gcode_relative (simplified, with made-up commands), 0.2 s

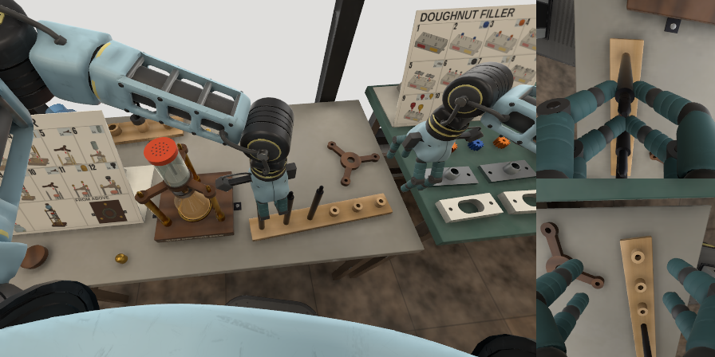R 465 -279 153, 0 0 -100, -98 -20 0, 75, tips 19 -46 131, 19 45 131, -19 46 131, -19 -46 131. L 345 30 154, 0 0 -100, 94 34 0, 10, tips 18 12 130, 19 -14 130, -19 -6 127, -19 5 127. Base. Camera 122 6 618, 52 6 -85, 11 -99 0

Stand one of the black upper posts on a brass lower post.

T1 G91 G1 X0.0 Y0.0 Z0.0 A0.0 B0.0 C0.0 S74.5
T2 G91 G1 X-0.1 Y-0.2 Z10.0 A0.0 B0.0 C0.0 S0.0
T2 M100 (index) 0.0 1.6 -0.7
T2 M100 (middle) 0.0 0.3 1.3
